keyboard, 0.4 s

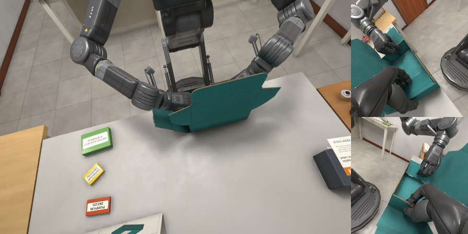R -44 615 382, 1 98 21, 99 -3 13, 0, tips 16 39 124, 24 51 126, 5 51 122, -9 31 79, -18 32 73. L 166 603 411, 15 99 3, 96 -16 21, 45, tips 15 -16 125, 21 -77 125, 4 -75 125, -12 -78 122, -27 -79 110. Base. Camera 1467, -11 87 48, 99 12 0

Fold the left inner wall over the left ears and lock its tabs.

L> d1 f26 s6 l1 middle 0 -1 1
